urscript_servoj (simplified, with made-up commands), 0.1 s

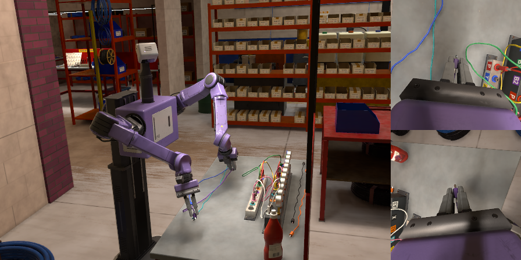R joints 150 63 7 121 -102 -65 -41, 490 -423 102, 41 -33 -85, -84 -51 -20, 13. L joints 124 2 37 104 -46 -79 19, 452 136 75, 7 49 -87, 98 13 16, 13. Torso joints 677. Base. Camera 1113 -1666 859, -42 86 -29, 91 42 -5
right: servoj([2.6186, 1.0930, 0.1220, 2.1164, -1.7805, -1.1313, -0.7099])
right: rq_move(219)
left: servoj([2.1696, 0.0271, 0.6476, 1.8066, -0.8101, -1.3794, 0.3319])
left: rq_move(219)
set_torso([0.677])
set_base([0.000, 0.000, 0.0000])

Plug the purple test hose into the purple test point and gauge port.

right: servoj([2.6029, 1.0311, 0.2526, 2.1187, -1.5795, -1.1288, -0.5703])
right: rq_move(254)
left: servoj([2.2371, 0.1183, 0.6574, 1.8067, -0.8257, -1.3121, 0.3615])
left: rq_move(254)
set_base([0.000, 0.000, 0.0001])
